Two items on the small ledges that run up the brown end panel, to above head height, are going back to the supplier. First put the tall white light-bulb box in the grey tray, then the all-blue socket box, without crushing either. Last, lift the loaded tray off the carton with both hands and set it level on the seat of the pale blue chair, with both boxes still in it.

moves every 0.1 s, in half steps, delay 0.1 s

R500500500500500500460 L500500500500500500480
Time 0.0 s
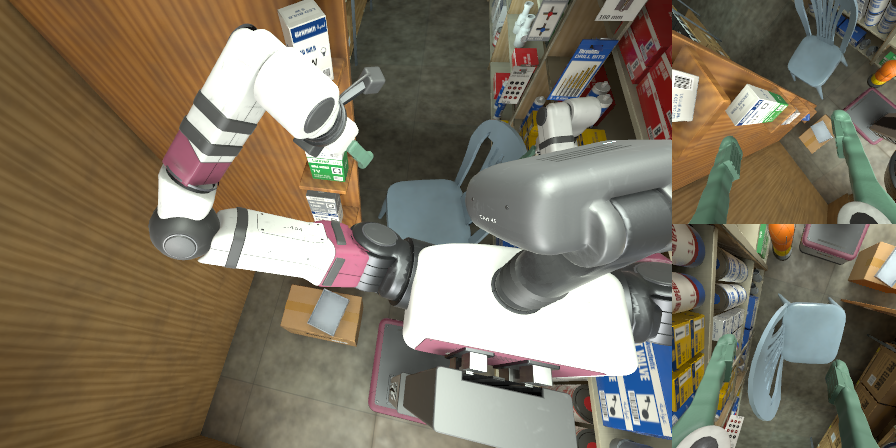C562 R628703392500600500402500520100e614664335 L490601342511585551574528439100e438588296

R499500508504496498460 L500496498
R496502519509492493460 L500488498500500498500
R494504535516484484500 L498476496501500496500
R491506556525474475460 L493466495503500494500
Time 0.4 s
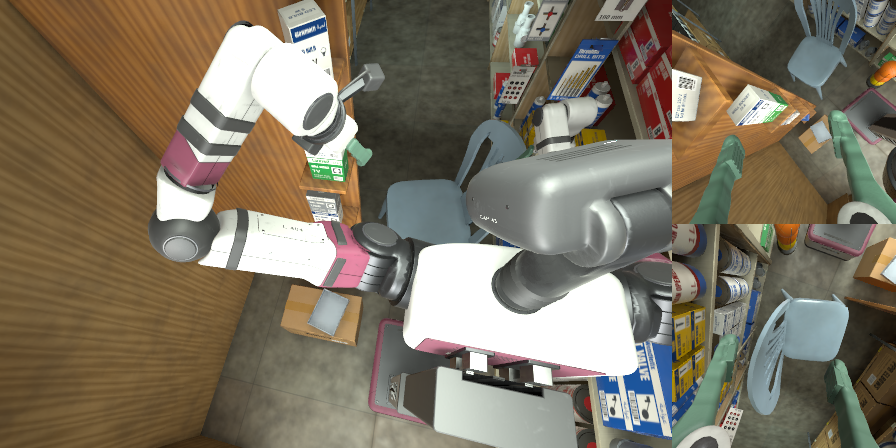C562 R627703397506600507401505514090e611665335 L490598342512585551575527439087e439587294

R486504568532468468460 L489458495503500492500
R483504571534464466460 L488456498503502490500
R480502569534462464460 L484456500502504488500
R480500567533462462460 L482456504504506485500
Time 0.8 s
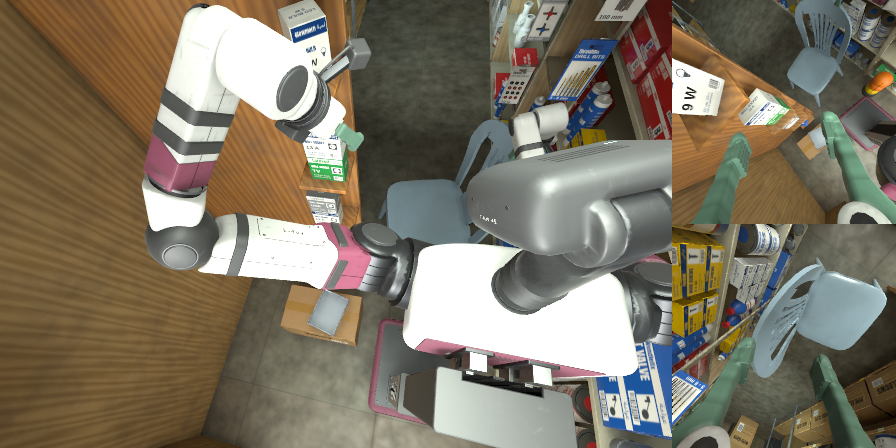C562 R624704410522593530403525495059e604666335 L487590341518583553575523438080e440586291

R477498561532460462468 L481458506504508485500
R475496558530460462500 L479460511502508486500
R472496552527460460500 L475464513500508486500
R469494546527458458500 L473466513502510486500
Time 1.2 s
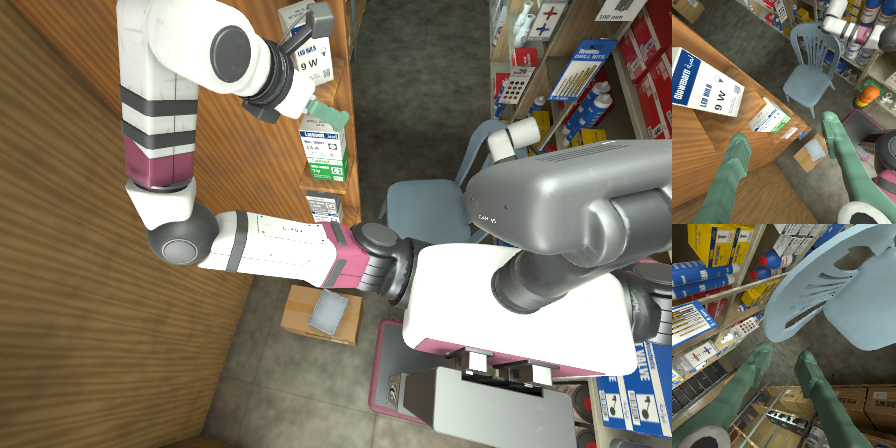C562 R619704423534575557419554477023e596669332 L483581343531579553574515434080e439587293

R467492538525458459500 L472468516502510486500
R464490535523458461500 L470472520500510488500
R463488529521458461500 L468476522500512488500
R465488525519460461500 L471478526500514488500
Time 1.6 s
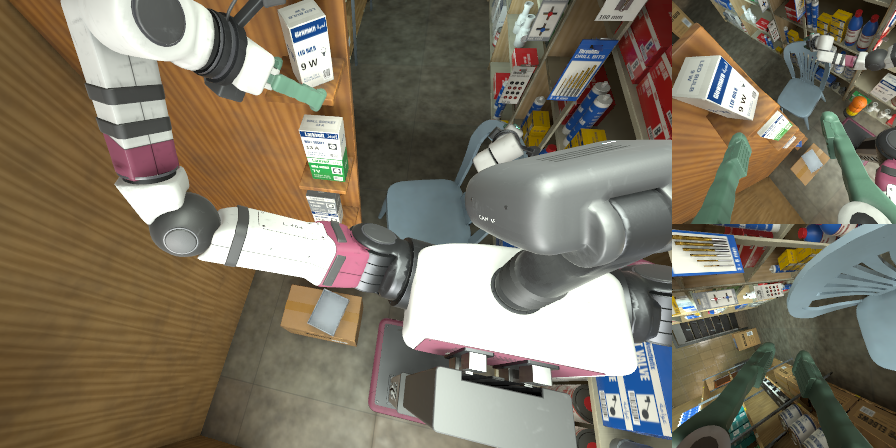C562 R612701431532553578449580467022e593673328 L476574347544575550569508428080e439587296

R464490519517462462500 L474482532502514488500
R463490513516464464500 L478488537502514488500
R463492507514466468500 L483494540503514490500
R464492504512466470500 L485498542503514490500
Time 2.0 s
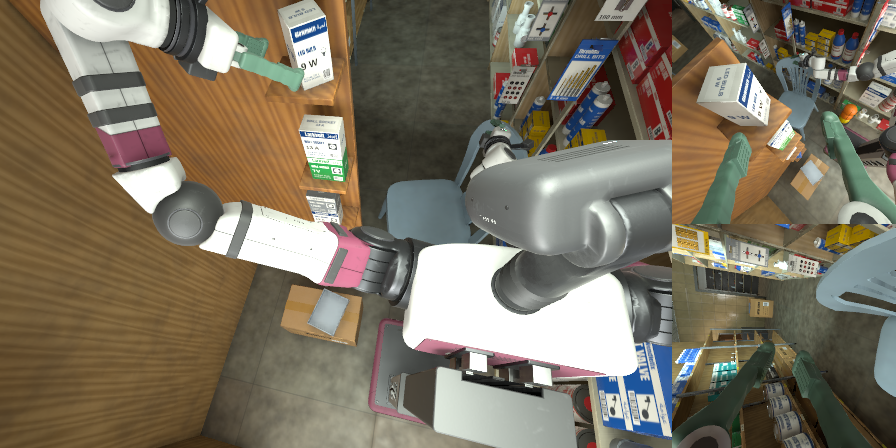C562 R604699435521535591483593468022e592676325 L470571354556570544561502421080e440585299

R470494502513466474500 L485500544505514489500
R476496501514466480500 L483504542507514489500
R478498499512466482500 L481508541506512487500
R479500497512464484500 L478510537506512487500
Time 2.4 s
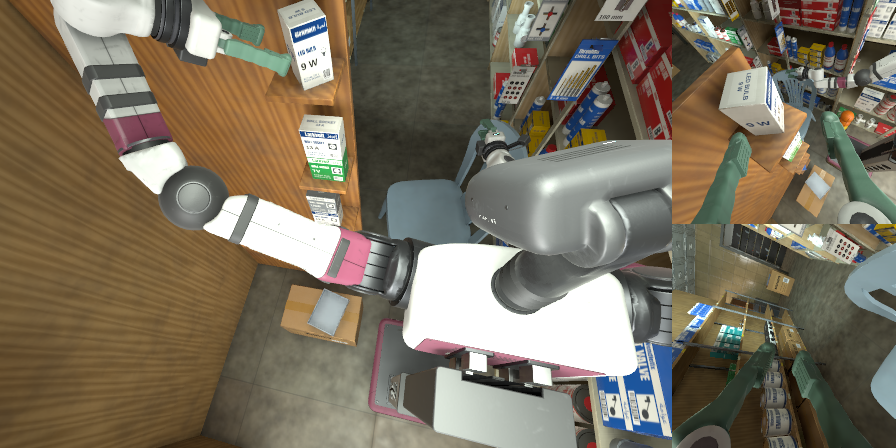C562 R597698435500523597511597477022e596680322 L466572364568562539550499414080e442584306

R477500493510462485500 L474514532508512487500
R474498489510462483500 L469518526508512485500
R468496488509462479500 L466522518508510485500
R462492489509460475500 L465522512508506485500
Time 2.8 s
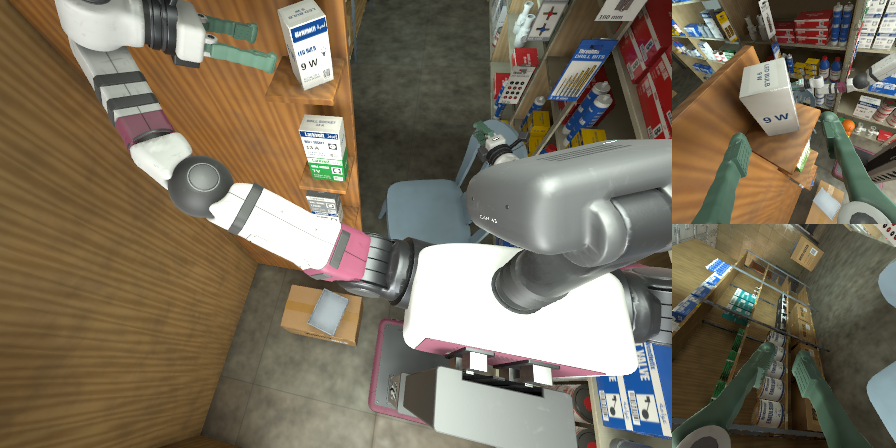C562 R591698433475517595529595490022e602681322 L460576370578552536542500409080e441587312

R456492487508460471500 L470516506507504489500
R452492484508458467500 L478512503503504494500
R453490478510454467500 L490506501501502496500
R452488474510452467500
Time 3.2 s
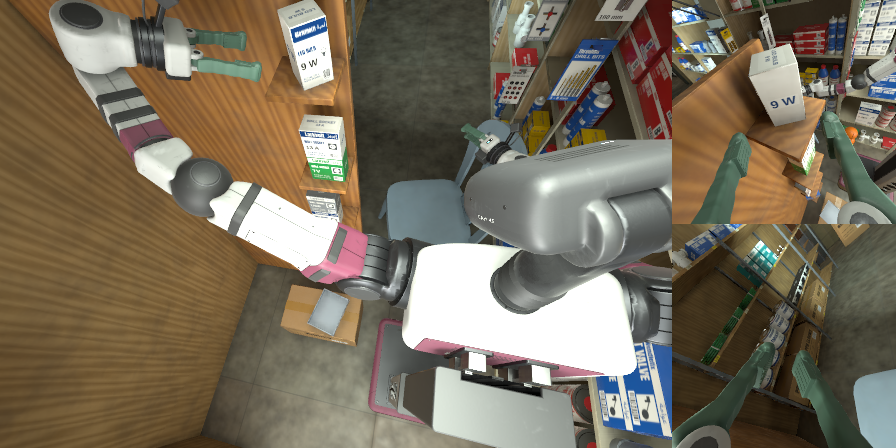C562 R581696430454520586549587506022e605679323 L454579371582545535540500408080e440590313

R450486472512452464500
R448488470512452464500 L502500498
R447486466512450464500
R447486462512450464500
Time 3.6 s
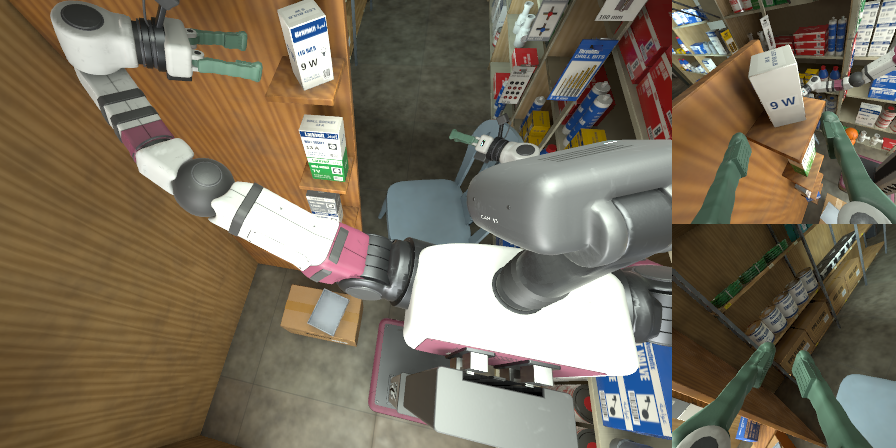C562 R571694424432529568563570533022e608676327 L455579371582545536540500408080e440591313

R447486460512450464500
R449484460512450464500
R450484458512450466500
R452486456512450466500
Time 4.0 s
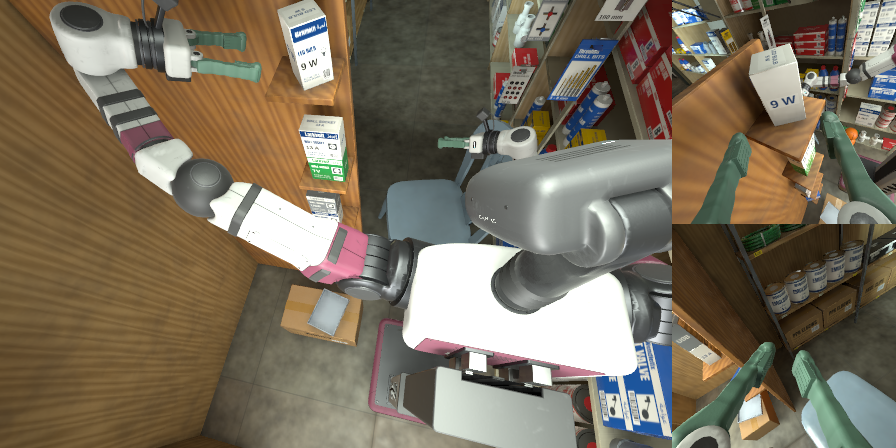C562 R558691414421546540560545566022e608669333 L455579371582545535540500408080e440591313

R454486455512452466500
R456484457512454468500
R463486464509462475500
R477492475506472483500
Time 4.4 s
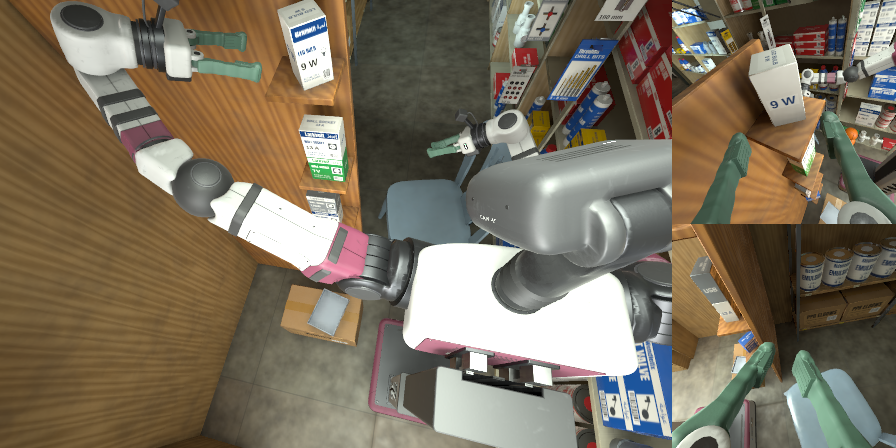C562 R550689406423561521545528585022e605664336 L455579371582545535540500408080e440591313

R488496485503484490500
hold
hold
hold
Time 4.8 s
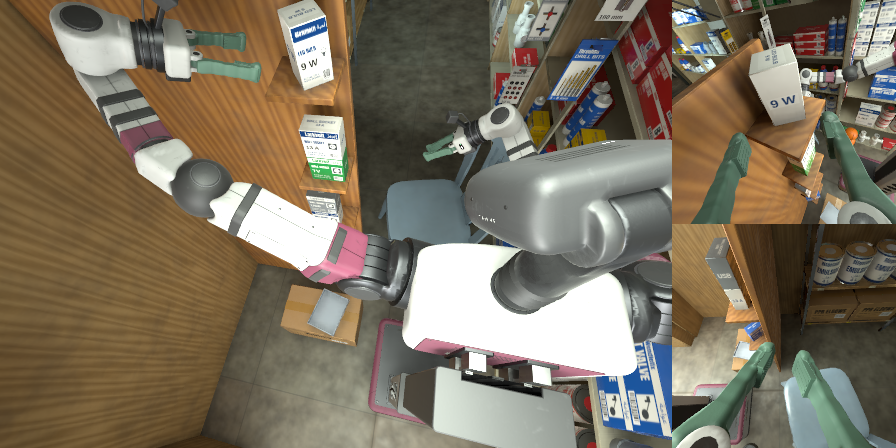C562 R547688403426566514538523589022e602661338 L454579371582545535540500408080e440591313

L502500500
L506502503
L515504508
L530506512
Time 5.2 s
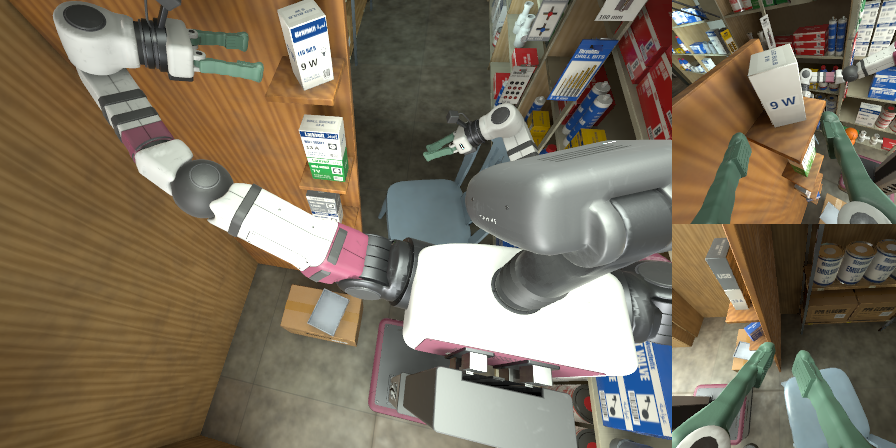C562 R547688403426566514538523589022e602661338 L456579372582545535540500408080e439591313

L544508517
L553510520
L557510521
L555510519
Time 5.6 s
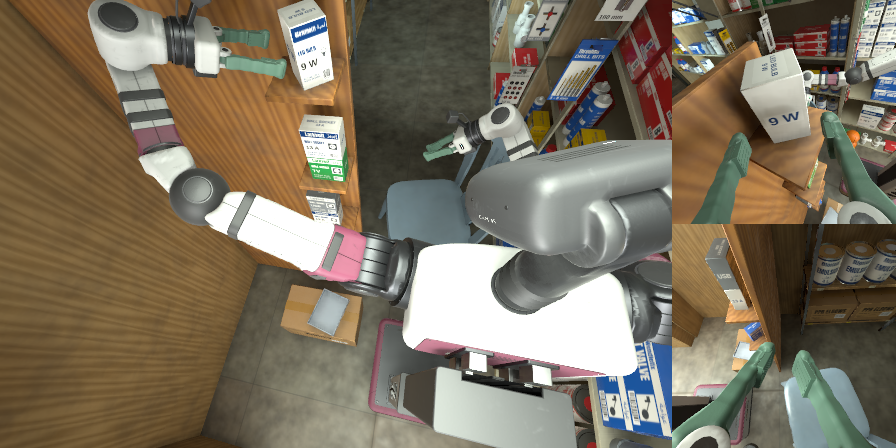C562 R547688403426566515538523589022e602661338 L465581375582545535540500408080e437594312

L549508518500502500500
L540506517
L534502514
L525500509
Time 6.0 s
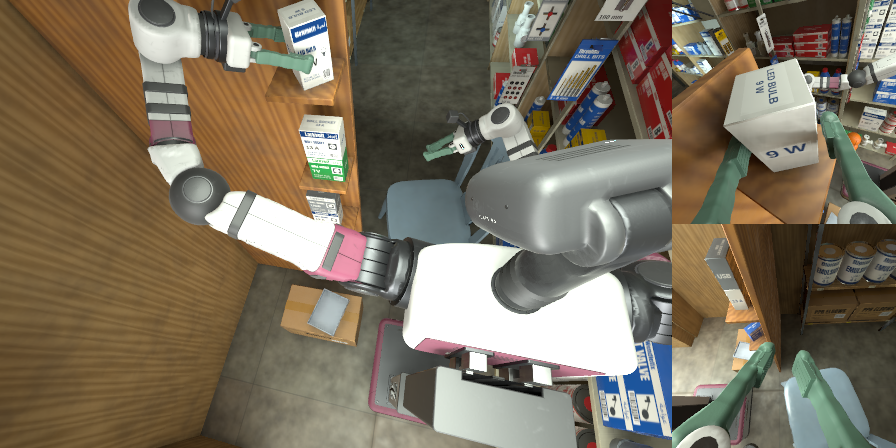C562 R547688403426566514538523589022e602661338 L476583380582546534539500408080e438593311

L515500506
hold
hold
L500500500500498500481
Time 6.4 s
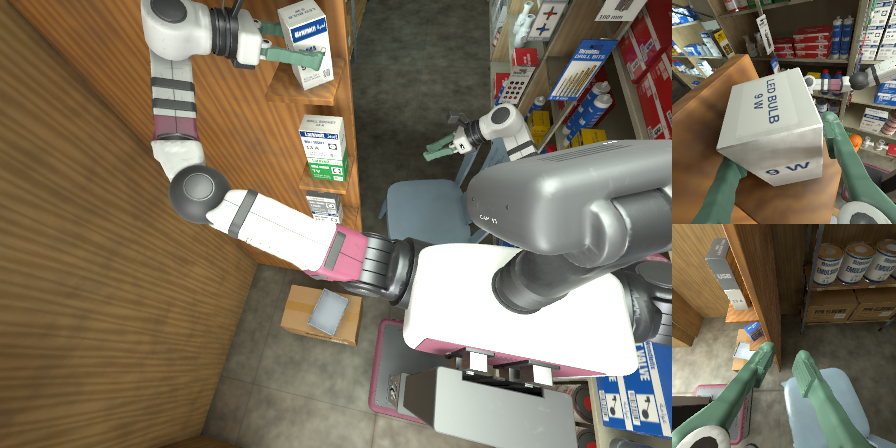C562 R547688403426566514538523589022e602661338 L478583381582545534539500408080e438592311

hold
hold
hold
hold
